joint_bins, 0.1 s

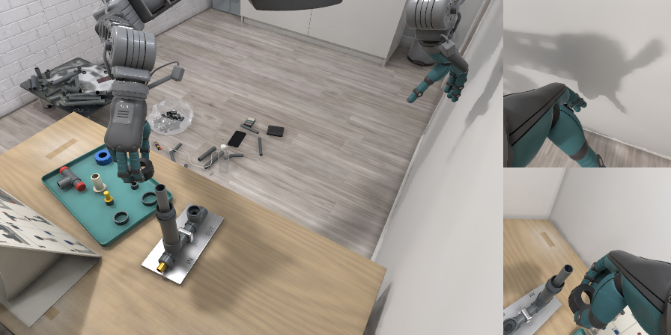R joints 15 65 -3 98 47 -74 33, 552 -551 260, 1 -1 -100, 91 -41 1, 39, tips 14 18 124, 24 72 125, 6 72 125, -10 43 56. L joints 114 16 -119 85 98 -101 145, 556 128 316, -3 -6 -100, -8 -100 6, 96, tips 15 12 123, 21 -106 124, 4 -106 125, -13 -107 122. Torso joints 384. Base. Camera 1078 -514 766, -66 25 -71, 31 95 5

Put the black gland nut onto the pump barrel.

150 119 115 118 122 120 125 65 128 128 128 128 128 128 128 128 128 128 128 128 128 128 128 128 128 128 128 255 128 128 128 128 128 128 128 128 128 128 128 128 128 128 128 128
